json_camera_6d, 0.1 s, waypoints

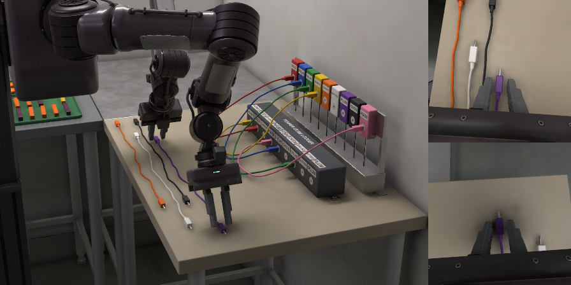R 15 172 1571, 16 99 -5, -94 14 -33, 23. L -161 -22 2013, -15 63 77, 95 -13 30, 23. Base. Camera 812, 0 -92 -40
{"right": {"position": [0.015, 0.172, 1.571], "rotation": [0.314, -0.100, -0.944, -0.936, 0.136, -0.326], "gripper": 0.023}, "left": {"position": [-0.161, -0.022, 2.013], "rotation": [-0.286, -0.770, 0.571, 0.946, -0.131, 0.298], "gripper": 0.023}, "base": [0.000, 0.000, 0.000]}

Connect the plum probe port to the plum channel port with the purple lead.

{"right": {"position": [0.015, 0.175, 1.573], "rotation": [0.317, -0.099, -0.943, -0.934, 0.138, -0.328], "gripper": 0.023}, "left": {"position": [-0.162, -0.019, 2.014], "rotation": [-0.276, -0.770, 0.575, 0.949, -0.122, 0.292], "gripper": 0.023}, "base": [0.000, 0.000, 0.000]}
